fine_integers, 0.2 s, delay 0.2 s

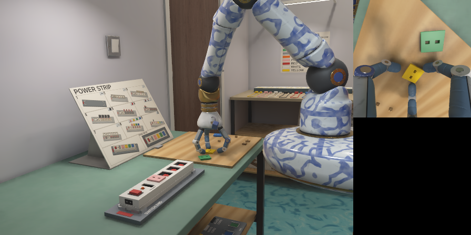R 426 17 14, 0 1 -100, 100 7 0, 50, tips 0 -33 135, 28 16 135, -29 17 134. Base. Camera 10 1021 348, 47 -86 -19, -88 -47 -4
42629,1741,1355,-21332,-22961,-42,5019,0,-3340,13453,2840,1647,13457,-2856,1662,13446,0,0,0

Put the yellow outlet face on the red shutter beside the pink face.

42630,1745,1291,-21337,-22968,-57,4095,0,-2740,13253,2440,1447,13257,-2456,1462,13246,16,-15,0
